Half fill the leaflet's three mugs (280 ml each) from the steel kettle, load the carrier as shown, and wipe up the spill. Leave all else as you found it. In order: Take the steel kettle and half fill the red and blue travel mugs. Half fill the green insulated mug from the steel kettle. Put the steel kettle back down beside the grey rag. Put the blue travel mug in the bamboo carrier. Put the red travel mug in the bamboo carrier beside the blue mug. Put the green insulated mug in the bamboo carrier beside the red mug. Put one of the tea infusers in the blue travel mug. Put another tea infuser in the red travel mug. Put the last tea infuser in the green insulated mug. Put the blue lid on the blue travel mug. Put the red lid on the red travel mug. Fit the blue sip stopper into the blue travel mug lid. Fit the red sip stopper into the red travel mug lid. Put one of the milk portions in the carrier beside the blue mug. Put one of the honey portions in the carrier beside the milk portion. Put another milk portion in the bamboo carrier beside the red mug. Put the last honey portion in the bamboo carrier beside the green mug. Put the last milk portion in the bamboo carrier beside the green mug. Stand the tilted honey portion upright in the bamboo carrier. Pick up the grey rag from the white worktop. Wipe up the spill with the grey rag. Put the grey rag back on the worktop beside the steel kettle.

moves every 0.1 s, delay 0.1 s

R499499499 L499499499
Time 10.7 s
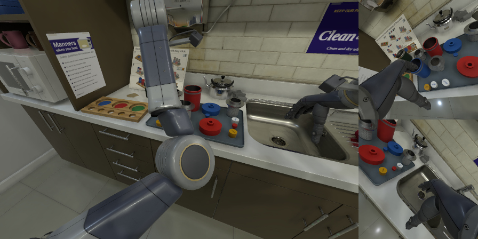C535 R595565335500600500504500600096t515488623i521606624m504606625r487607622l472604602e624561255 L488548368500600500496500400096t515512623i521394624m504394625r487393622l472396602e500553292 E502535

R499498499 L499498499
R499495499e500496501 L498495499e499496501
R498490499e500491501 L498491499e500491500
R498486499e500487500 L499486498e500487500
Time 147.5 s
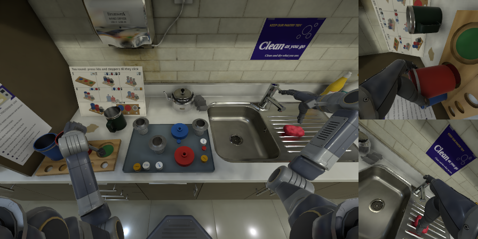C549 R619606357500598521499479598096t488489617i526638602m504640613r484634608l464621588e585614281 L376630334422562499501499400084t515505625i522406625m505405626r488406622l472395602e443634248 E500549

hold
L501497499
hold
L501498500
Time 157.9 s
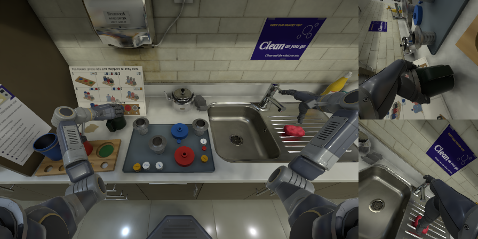C549 R619606357500598521499479598096t488489617i526638602m504640613r484634608l464621588e585614280 L406634377482569570403500475082t517501626i521404626m504404625r487405621l473406607e425622275 E500549

L502486484501483500500
L502490484501482501500
L502494484500482501500
L501495485500483500500
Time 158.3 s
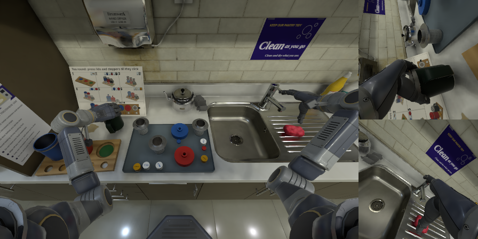C549 R619606357500598521499479598096t488489617i526638602m504640613r484634608l464621588e585614281 L406631370463568563413499451082t517501626i521404626m504404625r488405622l473406607e431628268 E500549

L501496485501483500500
L501496484501482501500t496455496r501507500
L501497484500482501500
L501497485500482501500
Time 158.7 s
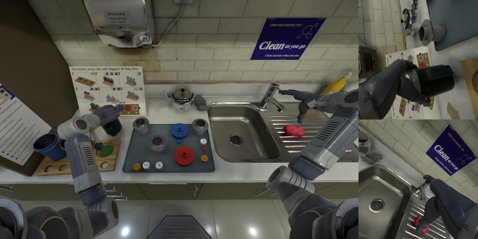C549 R619606357500598521499479598096t488489617i526638602m504640613r484634608l464621588e585614281 L406630364447568551429499429082t517501626i521404626m504404625r488405622l473406607e437631260 E500549

L501497485501482500500
L501497485501483500500
L500497485500483501500
L500497485500482501500
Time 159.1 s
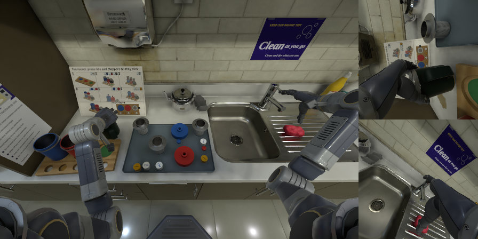C549 R619606357500598521499479598096t488489617i526638602m504640613r484634608l464621588e585614281 L406630358437567538448499415082t516501626i521404626m504404625r488405622l473406607e441632256 E500549

L500497485500482500500
L500497486501482500500
L500497486501482501500
L500498485500482501500t496456497r501508501
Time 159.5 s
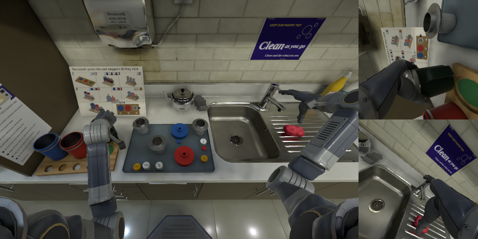C549 R619606357500598521499479598096t488489617i526638602m504640613r484634608l464621588e585614281 L405629351428567517476499403082t516501626i522404626m504404625r488405622l473406607e443633252 E500549

L499497485500482501500
L499497486500482500500
L499498486500482500500
L499498486500482501500
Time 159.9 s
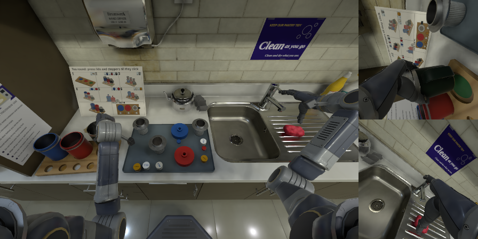C549 R619606357500598521499479598096t488489617i526638602m504640613r484634608l464621588e585614281 L405629344425567497503500400082t515502626i522404626m504404625r488405622l473406607e444633254 E500549

L499498486500482501500
L499498486500483500500
L499499488500486500500
L499500491500489501500
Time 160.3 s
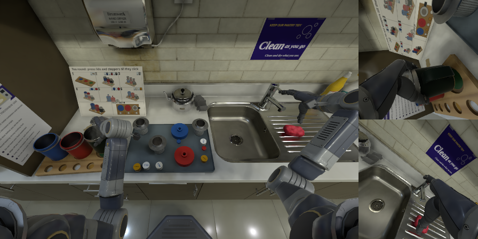C549 R619606357500598521499479598096t488489617i526638602m504640613r484634608l464621588e584614281 L404629338428566479528500404082t515502626i522404626m504404625r488405622l473406607e444632257 E500549

L500499495500494501500
L500498497500498500500
hold
hold
